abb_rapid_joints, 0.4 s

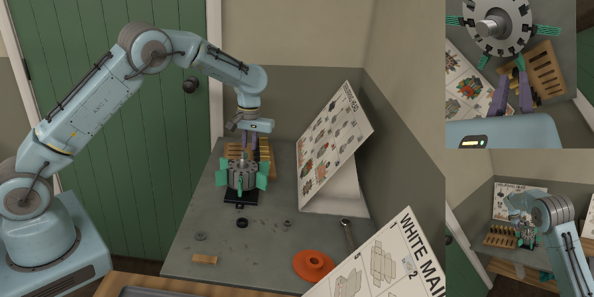R joints 10 44 9 77 -31 75 -52, 647 -63 137, -7 -4 -100, -52 85 0, 18. Torso joints 480. Camera 63 -749 606, 52 71 -47, 81 -59 -1
MoveAbsJ [10.5,43.6,9.0,77.5,-30.8,75.2,-51.7], vmax, fine, tool0;
g_MoveTo 17.9;
Set_torso [480.3];

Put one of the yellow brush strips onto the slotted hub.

MoveAbsJ [6.2,52.4,0.5,60.6,-26.8,90.4,-26.8], vmax, fine, tool0;
